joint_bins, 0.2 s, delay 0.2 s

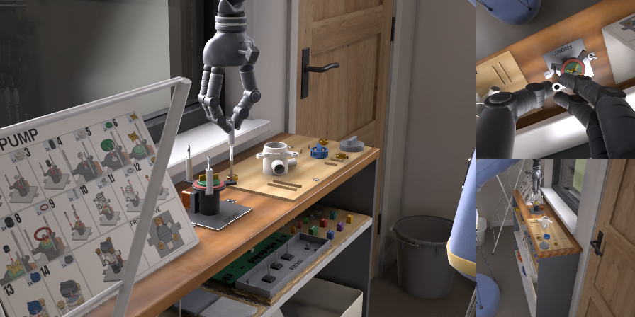R joints 126 7 -104 106 -68 31 125, 621 161 1054, -1 4 -100, 41 91 3, 2, tips 0 -14 177, 15 14 179, -15 8 177. Torso joints 579. Camera -175 1274 1427, 54 -78 -32, -82 -57 0

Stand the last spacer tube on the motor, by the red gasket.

127 128 128 129 128 126 129 0 128 128 128 128 128 128 128 128 128 128
